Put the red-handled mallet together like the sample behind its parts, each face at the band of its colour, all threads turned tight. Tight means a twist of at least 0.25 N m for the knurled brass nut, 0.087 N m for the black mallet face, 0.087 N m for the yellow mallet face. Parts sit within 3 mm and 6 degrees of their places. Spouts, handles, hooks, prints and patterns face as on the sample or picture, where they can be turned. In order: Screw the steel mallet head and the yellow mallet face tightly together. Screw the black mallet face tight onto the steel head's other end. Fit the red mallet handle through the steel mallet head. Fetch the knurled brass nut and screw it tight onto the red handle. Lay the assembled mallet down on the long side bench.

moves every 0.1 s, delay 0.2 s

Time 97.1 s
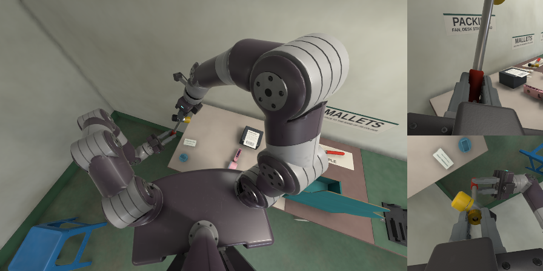C561 R476627342462592506429475434020e529535290 L461668344582486555557528423020e407609320

L501498498
hold
R501499499500500500512 L501498499501500500500
L501499499
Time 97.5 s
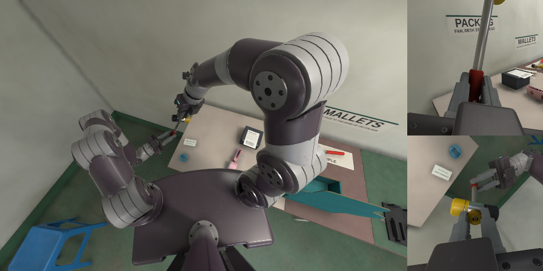C562 R476627342462592506419469450020e529535290 L461668344582485556558529424020e407609320

hold
hold
R501499498502497500500
R501499498509479499500 L501498499499502500500
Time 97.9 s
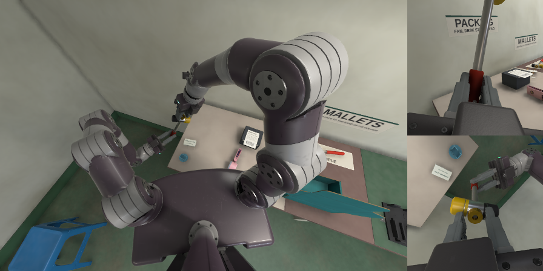C562 R476627342462592506419469450032e529535290 L461668344582485556557530424020e407609320

R502499499517459498500 L501498499498504500500
R502499499520450498500e499499501 L501499499498505500500
R501499499521449498500 L501499499498505500500
R501500499521449497500 L501499499498505500500
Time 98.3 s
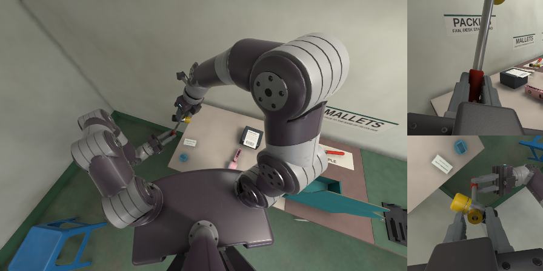C561 R476627342462592506454486413032e529535290 L461668344584487552554528420020e407608320

R501500499521448497500 L501499499498504500500
R501499499521448498500 L501498498498504500500
R501498499521449498500 L501498499498505500500
R501499498521449498500 L501498499498505500500
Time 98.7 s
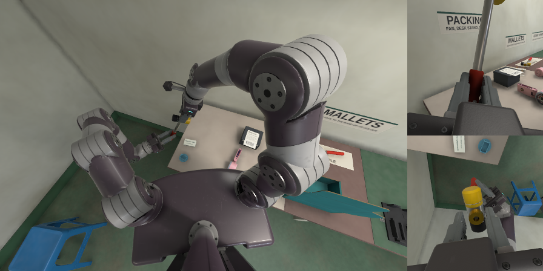C562 R476628342462592506519514403032e529536290 L461669344587488547549526417020e407607320

R501499499521448497500 L501499499498505500500
R502499499521448497500 L501499499498505500500
R501499499521449498500 L501499499498505500500
R501499499521449498500 L501498499498505500500
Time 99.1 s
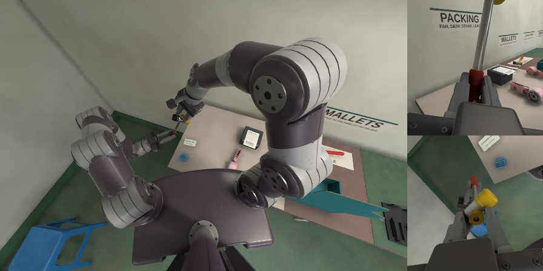C561 R476627342462592506580536452032e529536290 L461669344591490541542524412020e407606321

R502499499521449497500 L501498498498505500500
R502499499521449497500 L501499499498504500500
R501500498521448498500 L501499499498504500500
R501499498521448498500 L501498499498505499500
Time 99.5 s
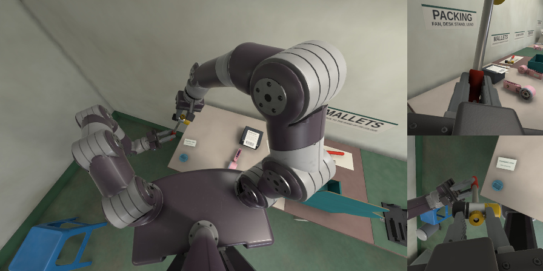C562 R476627342462592506588535532032e530537289 L461669344594492534535521409020e407605321

R501499499522449498500 L501498499498505500500
R501499499522449497500 L501499499498505500500
R502499499521449497500 L501499499498505500500
R501499499521449497500 L501498498499505500500
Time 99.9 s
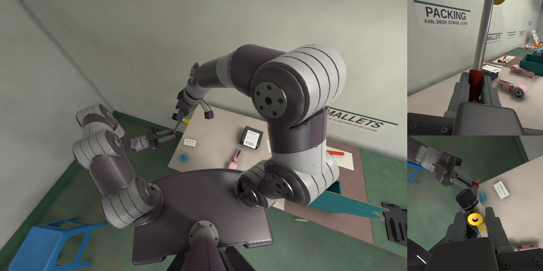C562 R476627342461592506539510592032e530538289 L461669344596494528529518406020e408604322

R501500499521449498500 L501498499499505500500
R501499499521448498500 L501499499498505500500
R501499499522448497500 L501499499497504500500
R502499498521449497500 L501498499498504500500
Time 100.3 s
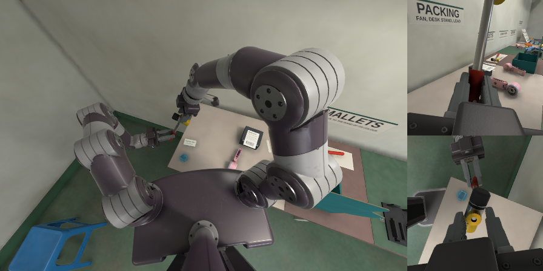C562 R476627342461592506464479591032e530539288 L461669344598495520521516403020e409604323

R501499498521449498500 L501498499498505500500
R501499499521449498500 L501499499498505500500
R501499499520452498500 L501499498498505499500
R501499499513470499500
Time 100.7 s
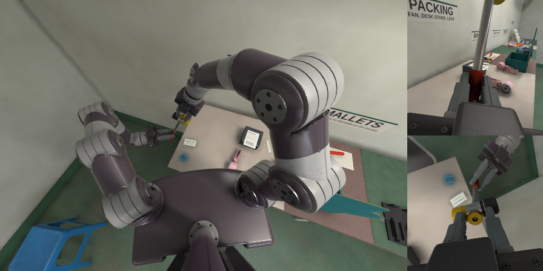C561 R476627342462592505410461520032e531540288 L460669344599496513513512402020e410604324

R501499499505489499500
R501499499
R501499499500501500468 L501498499500500500500
hold
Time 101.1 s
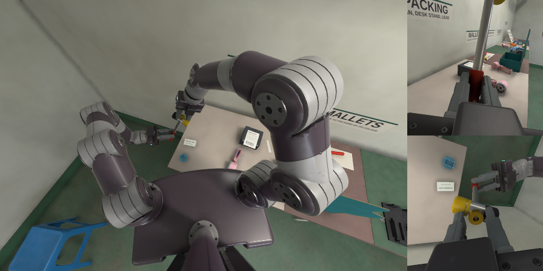C562 R476627342462592506408463490032e531541287 L460669344599496510511511401020e410604325

hold
L501499499
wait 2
R502499499491521502500 L501499499501498500500
R502499499482543503500 L501499499502496499500
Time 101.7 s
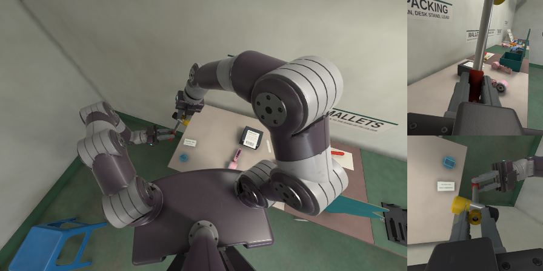C562 R476627342462592506408462491020e531541287 L460669344599496510511511401020e410604324

R501499499479551503500 L501499499502495499500
R501499499480551502500 L501499499503495499500
R501499499479551502500 L501499499502495499500
R501499499479551503500 L501499499502495500500
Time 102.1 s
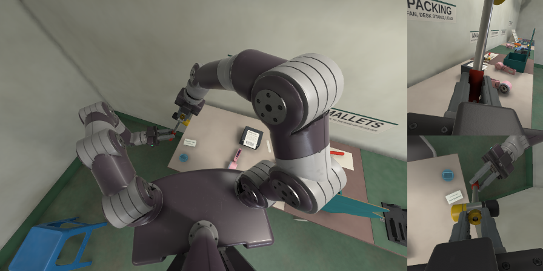C562 R476627342461592506423464553020e531540288 L460669344599495516516513402020e409604324

R501499499479551503500 L501499499503495500500
R501499498479552502500 L501499499503495500500
R501499499479552502500 L501499499502496500500
R501499499479551502500 L501499499502496500500
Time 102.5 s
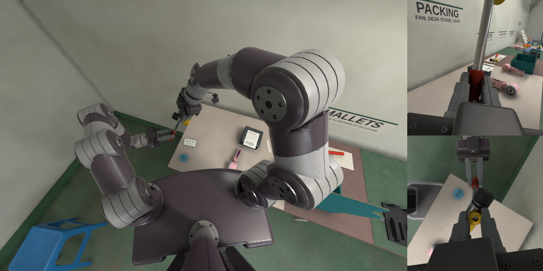C562 R476627342461592506496492600020e530538288 L461669344597493524525516405020e408604323

R501499499479551503500 L501499500503495500500
R501499499479551503500 L501499499503495500500
R501499499479551503500 L501499499502495500500
R502499499479551502500 L501499499502496500500
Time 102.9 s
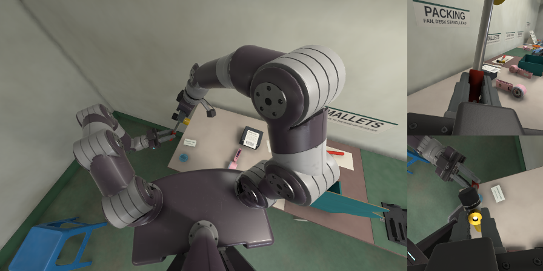C562 R476627342461592506565523572020e530538289 L461669344595492531532519407020e408605322

R501499499479552502500 L501499499503496500500
R501499499479552502500 L501499499503495500500
R502499499479551503500 L501499499503495500500
R502499499479552503500 L501499499502495501500
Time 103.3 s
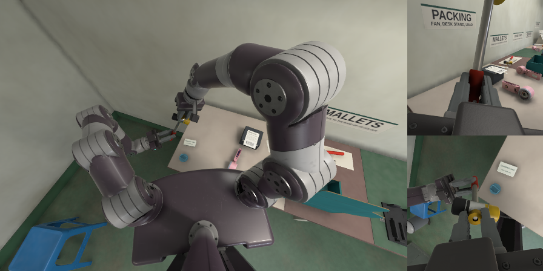C562 R476627342462592506592538507020e530537290 L461669344593491536538521410020e407606321

R502499499479552502500 L501499499502495500500
R501499499479551502500 L501499499503495500500
R501499499479551502500 L501499499503496500500
R501499499479551502500 L501499499503496500500
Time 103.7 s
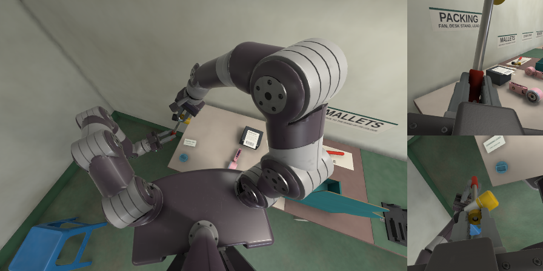C561 R476628342461592506565532431020e529536290 L461669344589489543545523414020e407606320

R502499498479551502500 L501499499503495500500
R502499498479552502500 L501499499503495500500
R502499498478552502500 L501499499502496500500
R501499499478551503500 L501499499502495500500
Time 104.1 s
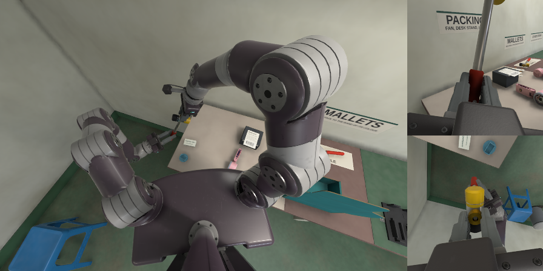C562 R476628342461592506495505400020e529535290 L461669344586488549551526418020e407608320

R501499499479551503500 L501499500502495500500
R501499499480548502500 L501499499502495500500
R501499499487530501500 L501499499
R501499499496511501500
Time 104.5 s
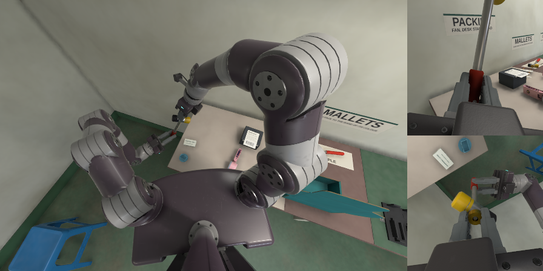C562 R476628342462592506424472441020e529535291 L461669344582485556557529423020e407609319

hold
hold
hold
hold
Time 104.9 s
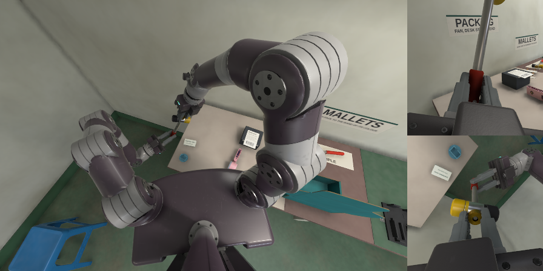C562 R476628342461592506419469450020e529535291 L461669344581485556558529424020e407609319

L502499499
L503499499
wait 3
R500499499500500500512
hold
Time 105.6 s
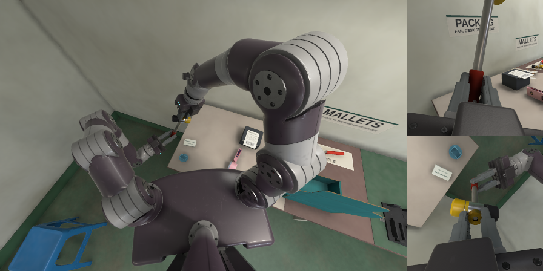C562 R476628342462592506419469450020e529535291 L461669344581485556558529424020e408610319

hold
hold
R502499498505489500500 L501498499500501499500
R502499499513468499500 L500499499499503500500
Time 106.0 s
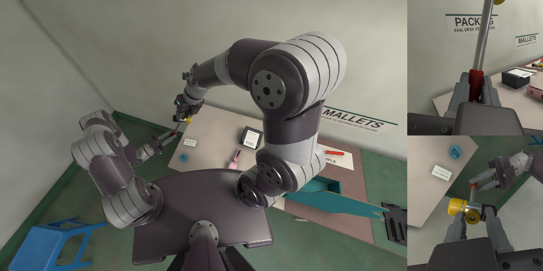C562 R476628342462592506419469450032e529535291 L461669344582486556558529424020e408609320

R501499499519453498500 L500499499498504500500
R501499499521449498500e499499501 L501499499498505500500
R501500498521449498500 L501498499498505500500
R501500499521449497500 L501498499498505500500
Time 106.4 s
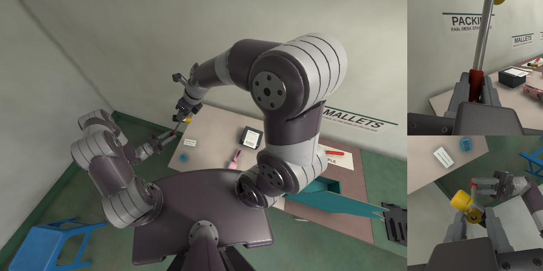C562 R476628342461592506462490408032e529535291 L461669344585488552553527420020e407608320

R501499499522449497500 L501499499498505500500
R501498499521449498500 L501499498499505500500
R501499499521449498500 L501498498499505499500
R502500499521448497500 L501498499498505499500
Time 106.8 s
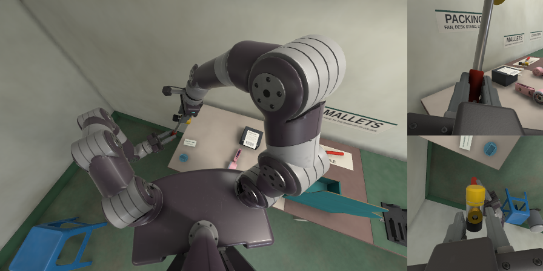C562 R476628342462592506537521410032e529536290 L461669344588489546547525415020e407607320

R501499499521448497500 L501499499498504500500
R501499498521449498500 L501499499498504500500
R501499498521449498500 L501498499498505500500
R502499499521448497500 L501498499498505500500
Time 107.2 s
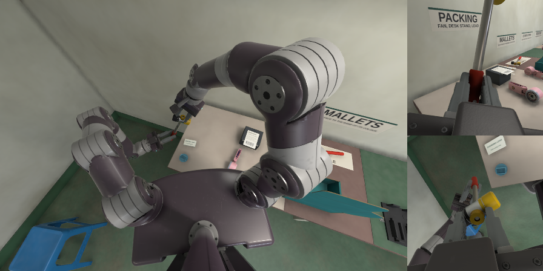C562 R476628342461592506590539481032e529537290 L461669344592491539540522411020e407606321

R502499499521449497500 L501499499498505500500
R501499499521449498500 L501499499498505500500
R501499499521449498500 L501499498498505500500
R501499499521449497500 L501499499498505500500
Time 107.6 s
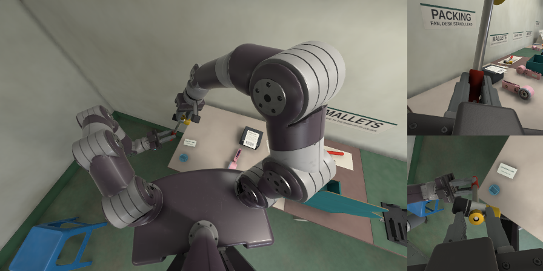C562 R476628342461592506580531551032e530537290 L461669344594492533534520408020e408605322

R501499499522448497500 L501498499498505500500
R501500499522448497500 L501498499498504500500
R502499499521449497500 L501498499498505500500
R501499498521449498500 L501499499498505500500
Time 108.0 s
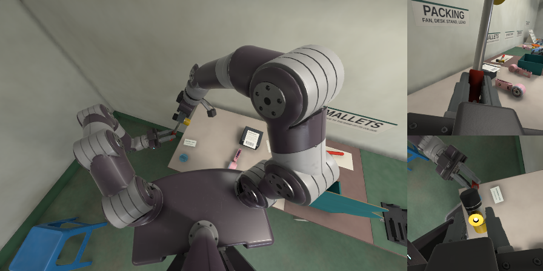C562 R476628342462592506510498599032e530538289 L461669344597494525526517405020e408605322

R501499498521449498500 L501499499498505500500
R501499499521449497500 L501498499498505500500
R501499499521449497500 L501498499498504500500
R501500499521449498500 L501499498498504500500
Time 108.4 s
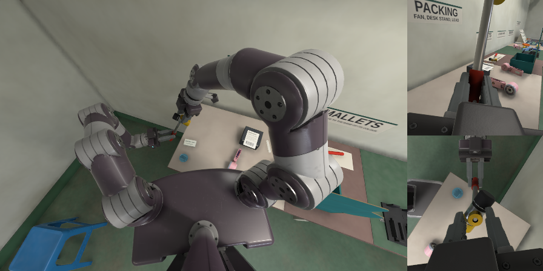C562 R476628342462592506439470574032e530539288 L461669344598495518519514403020e409604323

R502499499521448498500 L500499499498505499500
R502499499522448498500 L500498499498505499500
R501499499517460498500 L501498499499504500500
R501499499508481499500
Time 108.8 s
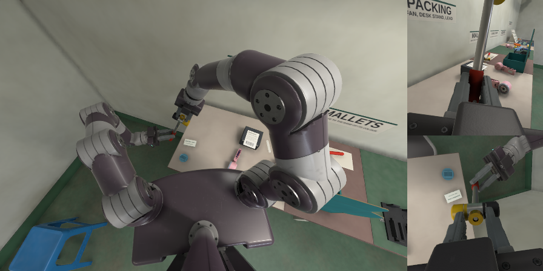C562 R476628342461592506408461509032e531541288 L460669344599495512512511401020e410605324

R501499499
L501499499
R501499499500501500468
hold
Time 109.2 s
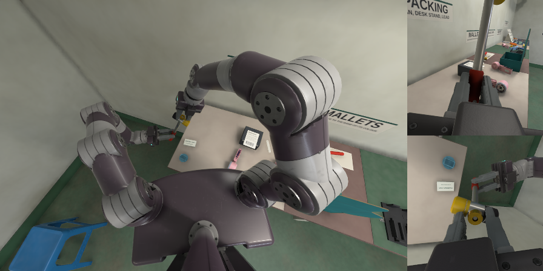C562 R476628342461592506408462491032e531541288 L461669344599496510511511401020e410605324

hold
hold
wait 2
R501499498491521501500 L501499499501498499500
R501500498483542502500 L501499499502496499500
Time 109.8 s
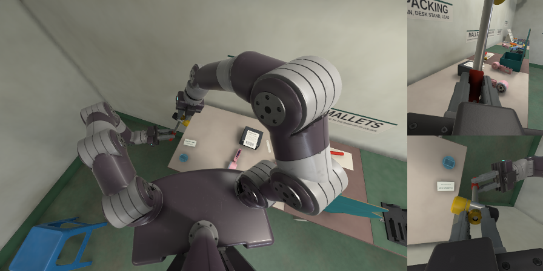C562 R476628342462592506408462491020e531541288 L461669344599496510511511401020e410605324

R501499499479550503500 L501498499502495500500
R501499499479551503500 L501498499502495500500
R501500499479551502500 L502499499502495500500
R501500499479551502500 L502499499502495500500
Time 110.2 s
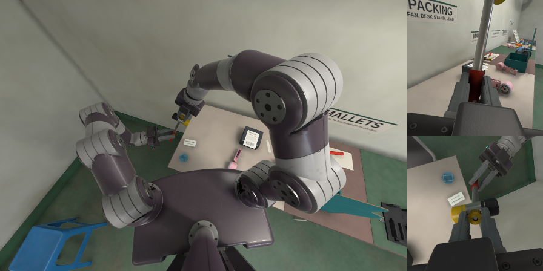C562 R476628342461592506428466561020e531540288 L461669344598495517517513402020e409604324

R501500499479551502500 L501499499502495500500
R501500498479551502500 L501499499502495500500
R501500498479551502500 L501499500503495500500
R501499499479551503500 L501499499502495500500
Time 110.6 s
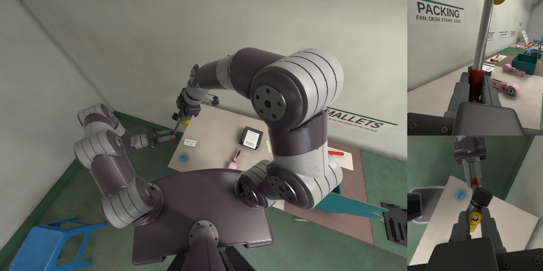C562 R476628342462592506504495600020e530539289 L461669344597494525526516405020e408605322

R501499499478551503500 L502499499502495500500
R501499499478551503500 L502499499502495500500
R501499499479551503500 L501499500503496500500
R501499498479551503500 L501499499502496500500
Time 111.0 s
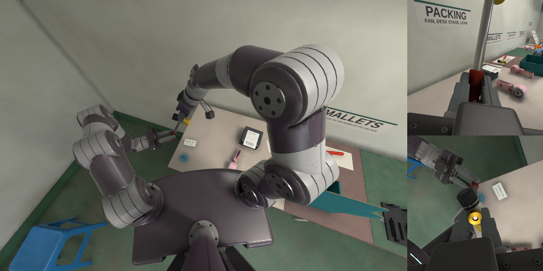C562 R476628342462592506571525566020e530538289 L461669344594492532533519407020e408605322

R501499499479551503500 L501498499502495500500
R501499499479552503500 L501499499502495500500
R501499499479551502500 L502499499502495500500
R501499499479551502500 L501499499503495500500
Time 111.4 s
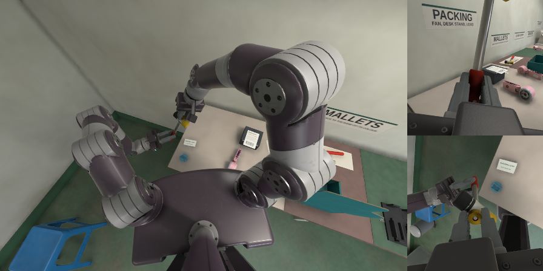C561 R476628342461592505591539488020e529537290 L461669344592491538539521411020e407606321

R501500499480551503500 L501499499503495501500
R501499499480551502500 L501499500502495501500
R501499499479551502500 L502499499502496500500
R501499499479551503500 L501499500503495500500
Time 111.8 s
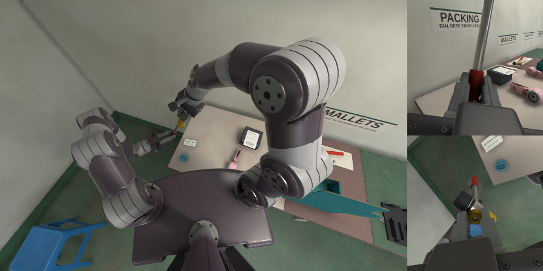C562 R476628342461592506560530426020e529536290 L461669344589490544545524414020e407607320

R501499499479551503500 L501499499503495500500
R501499498479552503500 L501499499502495500500
R501499498478551503500 L502499499502495500500
R501499499479549502500 L502499500502495500500
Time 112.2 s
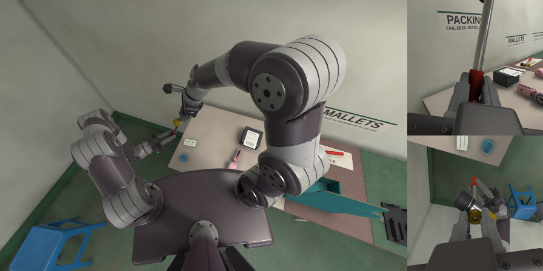C562 R476628342461592506479498402020e529536290 L461669344585487551552526419020e407608320

R501500498483541502500 L502499500502496501500
R501500498487532502500 L501499500501497501500
R501499498489525502500 L501499499501498500500
R501499499491519501500 L501499499501497500500
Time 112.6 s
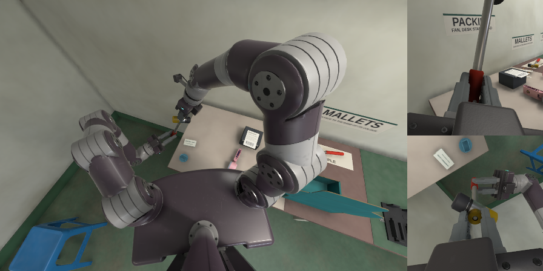C562 R476628342462592506431476431020e529535291 L461669344583486554556528422020e408609319

R501499499495512501500 L501498500
hold
hold
hold
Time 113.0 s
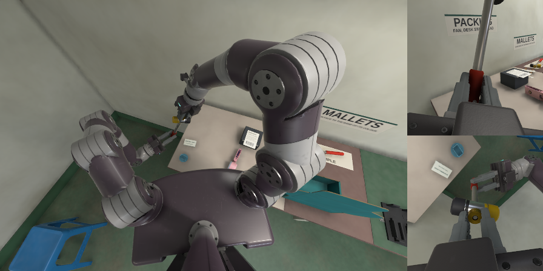C562 R476628342462592506423472443020e529535291 L461669344582486555556529423020e408610319

L501499500500499500514
hold
hold
hold
R501498499505489500500 L501499498498503500500
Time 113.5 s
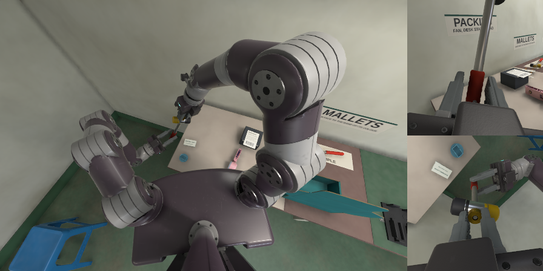C562 R476629342462592506423471444020e529535291 L461669344582486555557529423034e408610319

R501498499513470499500 L502499498496509501500
R501498499518457498500 L502499499494514501500
R501499499519453498500 L502499500493516501500
R501499499519452498500 L502500500494516501500
